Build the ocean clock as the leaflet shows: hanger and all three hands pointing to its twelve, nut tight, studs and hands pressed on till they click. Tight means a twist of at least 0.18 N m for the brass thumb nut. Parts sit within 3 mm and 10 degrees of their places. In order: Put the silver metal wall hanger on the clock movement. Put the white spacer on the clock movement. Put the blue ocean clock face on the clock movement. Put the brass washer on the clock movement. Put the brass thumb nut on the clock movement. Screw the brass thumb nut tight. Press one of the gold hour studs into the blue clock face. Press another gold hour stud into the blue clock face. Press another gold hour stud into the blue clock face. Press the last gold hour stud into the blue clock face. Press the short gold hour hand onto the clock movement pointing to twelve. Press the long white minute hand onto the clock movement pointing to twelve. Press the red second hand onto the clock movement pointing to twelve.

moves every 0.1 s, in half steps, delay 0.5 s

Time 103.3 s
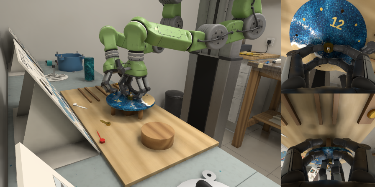C520 R479573443523590464584500554023t518480631i518519630m482519631r482480631e519526519 L496570426499600500431500572021t519519631i518482631m482492627r482508627e570510448

L497500486500610500500i500505498m500499500
Rr500499502 L495500488500610500500t500496498i500508497m500502499r500498499
L491500489498610500500t500494498i500510496m500505498r500495498
L488500491498608500500t500494497i500511495m500506497r500495497
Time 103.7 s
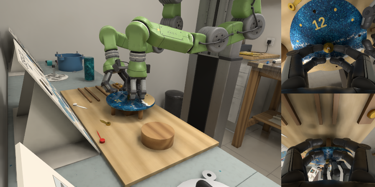C520 R479573443523590464584500554023t518480631i518519630m482519631r482480631e519526519 L497570422499600500512500599022t518520631i518481631m482486629r482513629e570513447

L486500493500608500500m500504498r500496498
L486500497500610500500i500510496m500501500
Rr500499501 L484500501498610500500t500495498i500509496m500499501r500501501
L486500503498608500500t500496498m500498501
